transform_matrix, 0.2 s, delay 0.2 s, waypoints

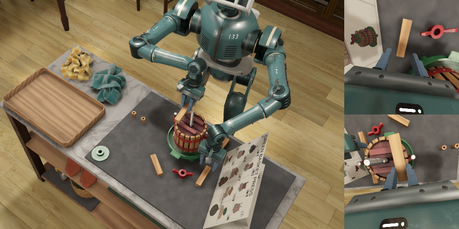R 464 -3 224, 34 -2 -94, -7 -100 0, 24. L 601 179 80, 14 -1 -99, -10 -99 -1, 51. Base. Camera 1473 369 1594, -55 -24 -80, -44 90 4
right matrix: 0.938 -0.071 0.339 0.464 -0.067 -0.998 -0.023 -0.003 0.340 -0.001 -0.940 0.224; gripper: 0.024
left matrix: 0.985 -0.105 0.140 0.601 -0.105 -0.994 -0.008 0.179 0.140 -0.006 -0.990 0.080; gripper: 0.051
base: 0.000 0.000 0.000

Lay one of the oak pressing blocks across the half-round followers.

right matrix: 0.925 -0.168 0.340 0.468 -0.160 -0.986 -0.052 0.017 0.344 -0.006 -0.939 0.218; gripper: 0.000
left matrix: 0.984 -0.099 0.148 0.601 -0.099 -0.995 -0.005 0.179 0.148 -0.010 -0.989 0.081
